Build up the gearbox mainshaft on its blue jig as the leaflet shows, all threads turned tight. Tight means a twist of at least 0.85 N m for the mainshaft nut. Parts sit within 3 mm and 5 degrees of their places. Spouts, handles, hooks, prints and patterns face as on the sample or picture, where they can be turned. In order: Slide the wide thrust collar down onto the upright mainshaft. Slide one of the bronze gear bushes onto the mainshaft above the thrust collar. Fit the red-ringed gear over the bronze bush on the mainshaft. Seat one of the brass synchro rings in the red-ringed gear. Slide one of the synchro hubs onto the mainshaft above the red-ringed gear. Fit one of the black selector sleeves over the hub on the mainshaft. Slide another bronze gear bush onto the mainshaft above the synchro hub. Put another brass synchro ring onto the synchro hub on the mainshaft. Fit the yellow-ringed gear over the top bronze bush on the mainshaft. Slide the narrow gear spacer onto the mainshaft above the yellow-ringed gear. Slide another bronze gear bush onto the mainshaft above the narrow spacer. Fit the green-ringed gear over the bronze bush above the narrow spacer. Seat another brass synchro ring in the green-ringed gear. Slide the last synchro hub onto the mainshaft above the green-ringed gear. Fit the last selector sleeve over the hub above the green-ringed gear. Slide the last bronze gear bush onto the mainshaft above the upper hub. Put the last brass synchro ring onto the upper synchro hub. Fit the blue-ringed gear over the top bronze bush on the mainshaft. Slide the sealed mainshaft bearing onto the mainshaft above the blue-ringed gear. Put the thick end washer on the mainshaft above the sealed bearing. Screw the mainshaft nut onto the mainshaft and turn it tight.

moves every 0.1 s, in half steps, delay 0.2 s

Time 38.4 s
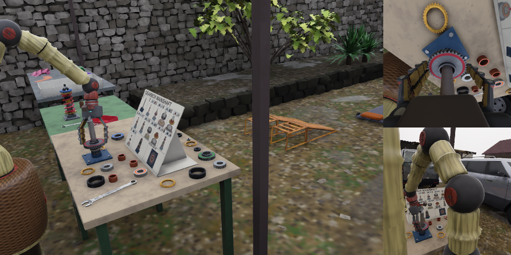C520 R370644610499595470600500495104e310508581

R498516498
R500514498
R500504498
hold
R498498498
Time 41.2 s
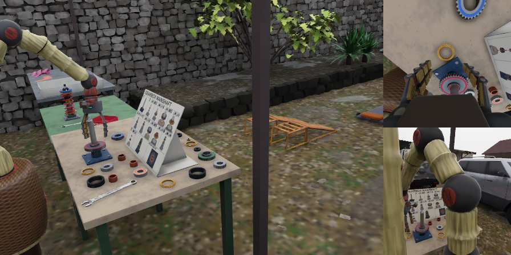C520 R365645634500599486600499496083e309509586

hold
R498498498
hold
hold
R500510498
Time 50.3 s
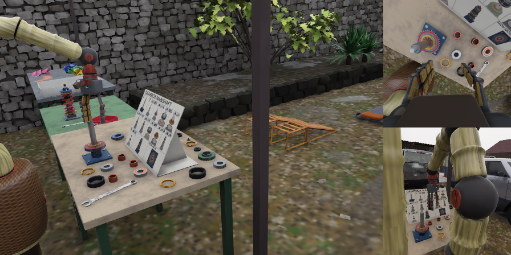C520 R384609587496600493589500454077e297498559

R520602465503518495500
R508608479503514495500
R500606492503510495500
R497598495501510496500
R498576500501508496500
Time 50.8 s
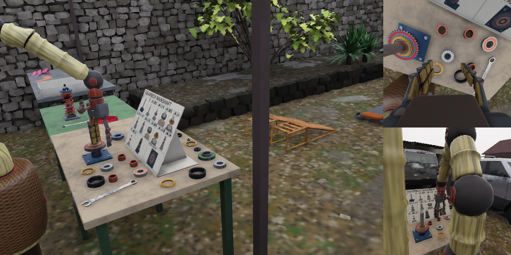C520 R392633576498600499580501439077e310503559

R498552502
R498524502
hold
hold
hold
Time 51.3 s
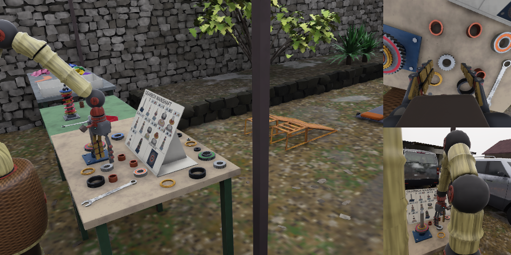C520 R392651576500600500576500435077e319508560

R498498500500502500500
hold
Re510494502
hold
hold
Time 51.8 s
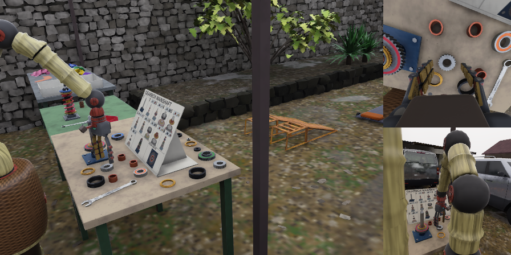C520 R392651576500600500576500435077e319508560

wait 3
R498496500
hold
hold
R500506500
R500518500
R500528498
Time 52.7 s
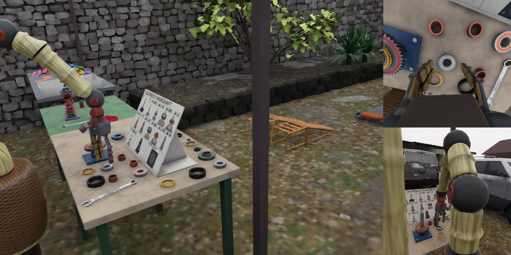C520 R392651576500600500576500435077e319508560

R500528498500500498488
R498524498
R496516499
R496506499
R498500500
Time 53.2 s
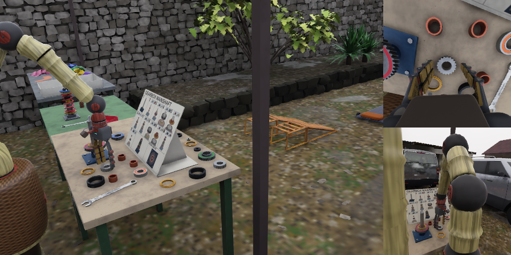C520 R392657576500600500576500435077e323511561

hold
R500498500502500500460
R498496500502500500460
R498496500500500500460
R498496498500500500460
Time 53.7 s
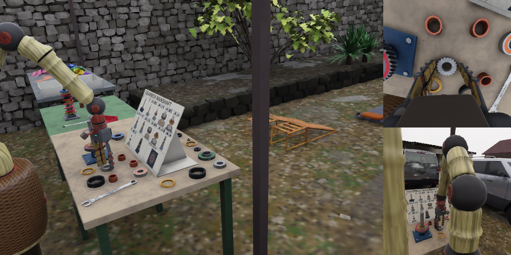C520 R392659576501600500576500435062e324511561

R500496500500500500490
R498496500500500500490
R498496500500500500490
hold
hold
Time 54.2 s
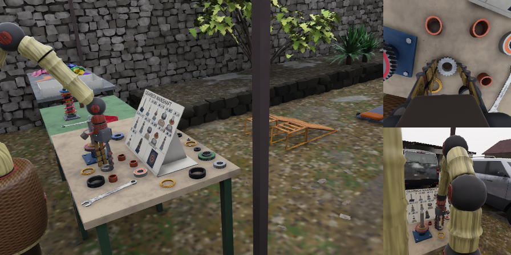C520 R392659576500600500576500435056e324511561

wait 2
R498478500
R498454500
R500422500
R498400498
R500386498
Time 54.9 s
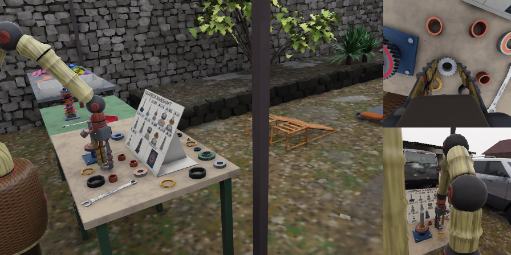C520 R392655576500600501576500435056e321509561

R500382500
R500380502
R496380507
R485386523
R473396541
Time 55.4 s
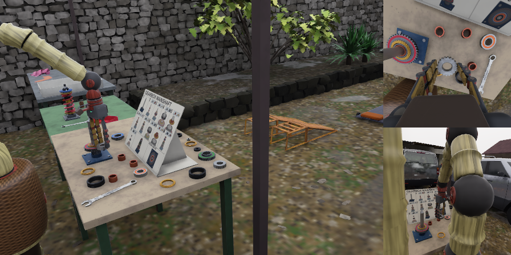C520 R392628576501600501576500435056e306501558

R460414561
R451432578
R444448588
R442456592
R442462590
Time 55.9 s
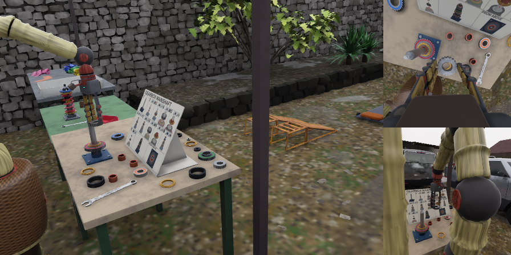C520 R384605587501600500576499435056e292496557

R446470583
R461490559
R477510532
R492516510
R498506502500500500500
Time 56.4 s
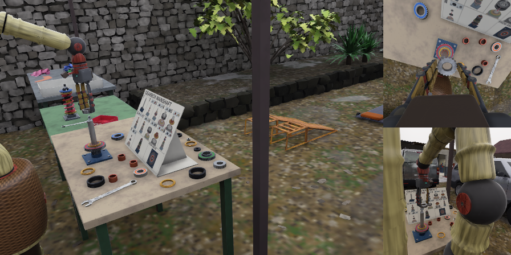C520 R370597608501600500576499435056e285495558

hold
hold
hold
hold
hold
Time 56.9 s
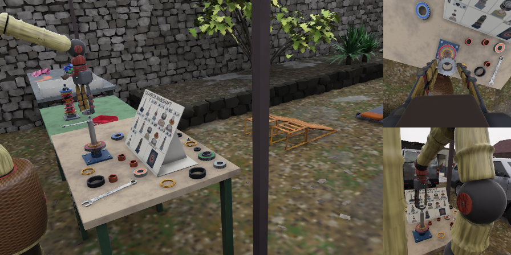C520 R370599610501600500576500435056e285495558

R499498496
hold
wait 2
R501514496
R501530496
R498538498
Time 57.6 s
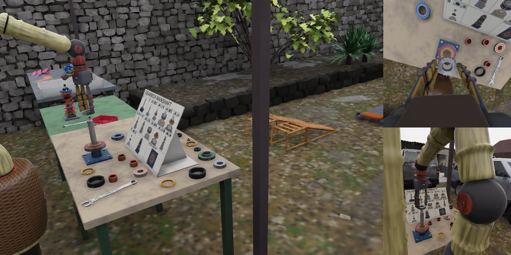C520 R370600610501600500576500435056e285495558

R498530498
R498532498
R498542498
R498562498
R498582498
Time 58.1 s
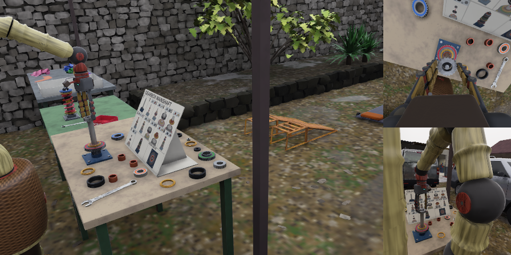C520 R370608610500600500576500435056e288496560

R498594498
R498596498
R499584496
R499564496
R497534495
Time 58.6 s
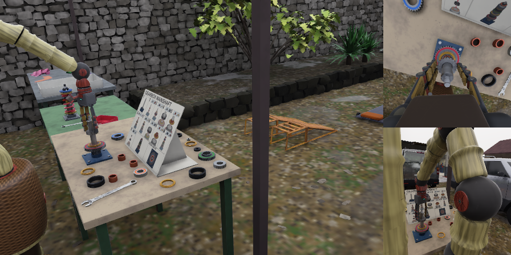C520 R370628610501600500576500435056e297499565

R497522495
R497520495
R498520498
R498514498
hold
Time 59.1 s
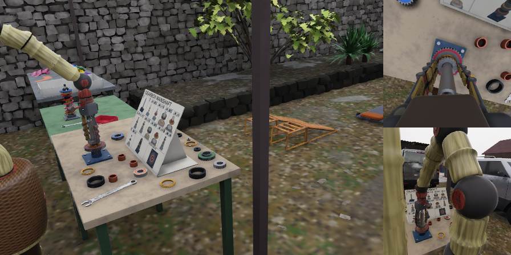C520 R370638610501600500576500435056e301502568

hold
R497502495500500502513
R497498495
hold
hold
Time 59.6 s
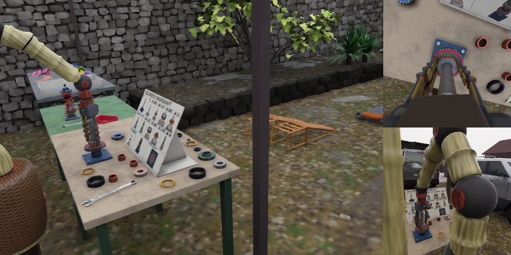C520 R370639610501600500576500435056e302502568

hold
R498496498
hold
hold
hold
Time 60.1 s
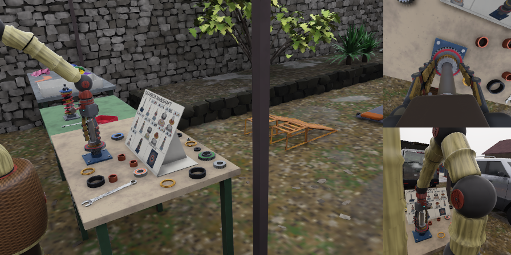C520 R370639610500600500576500435069e302502568

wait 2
R500478498
R498458498
R500426498500502500500
R498406498498504502500
R500390498
R500386498497504503500
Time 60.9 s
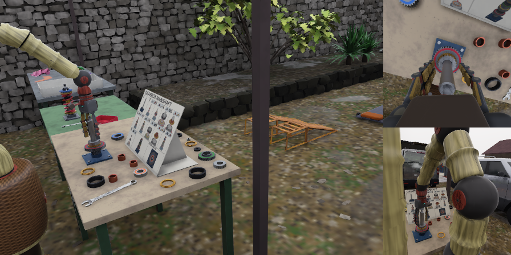C520 R370632610500600500575500434069e298500566

R501384496497504503500
R502388492497504503523
R506404471495506505500
R513430448494508507500
R520484426494510507500
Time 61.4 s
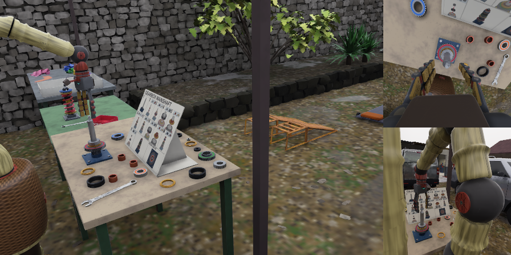C520 R370604609498600498573500432069e288496560

R522536415494510507500
R523570411492510507500
R522576415494508507500
R520576416495508505500
R520576416495506505500
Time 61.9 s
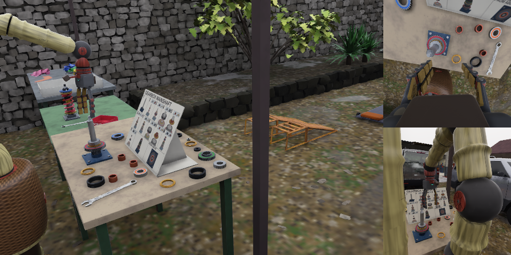C520 R375603593493600494568501426087e291496558

R518576414493506505500
R518576414493508505500
R520578416495508503500
R520578416495508503500
R520576416495506503500
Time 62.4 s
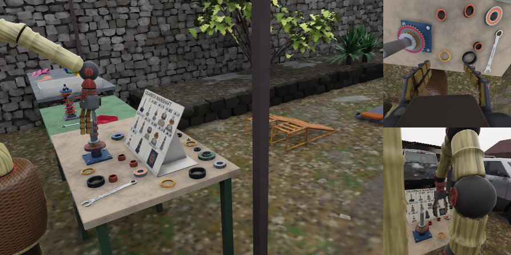C520 R381622572487599491563501422092e303500558

R520576416495506505500
R519574422495508505500
R517568428493506503500
R512552443494504501500
R508534461496502499500
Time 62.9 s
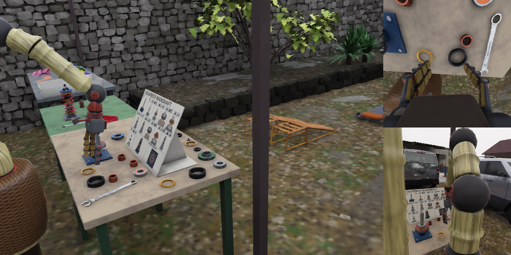C520 R387642552481598489557502418092e320507554

R502516480498502500500
R499504494
hold
hold
hold
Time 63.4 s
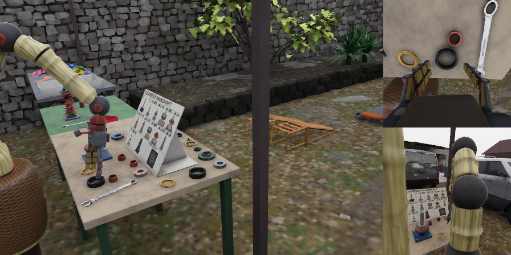C520 R389650543480597487555501417092e327511551

hold
R495496503
hold
hold
R498498502
hold
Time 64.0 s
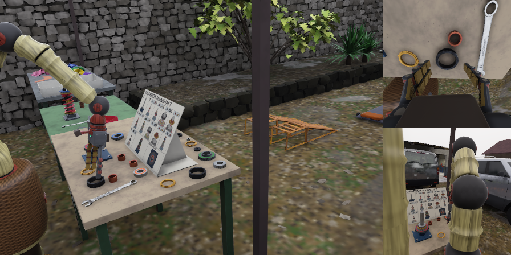C520 R389650543480597487555500417092e326511551

hold
R498510500
R498522500
R498532500
R498532500500500500490
R498528500
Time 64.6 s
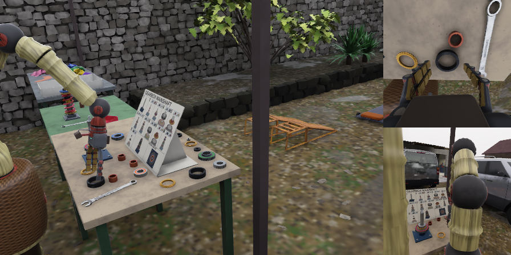C520 R389653544480597487555500417092e328512552

R498520500
hold
R498500500
hold
R498496500500500500460
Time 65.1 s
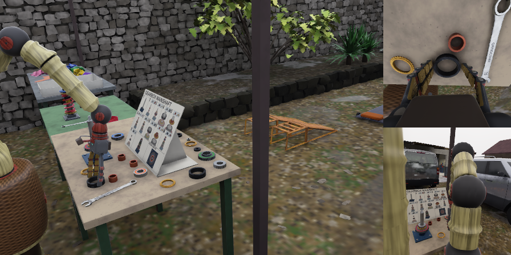C520 R389659543480597487555500417082e332515551

R498496502500500500460
R498498502500500500460
R498498502500500500460
R498498500500500500490
R498498500500500498490
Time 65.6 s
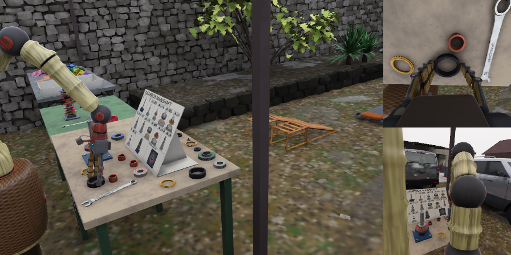C520 R389659543480597487555500417073e332515551

R498498500500500498490
hold
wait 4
R498480502
R498460500
R500430500
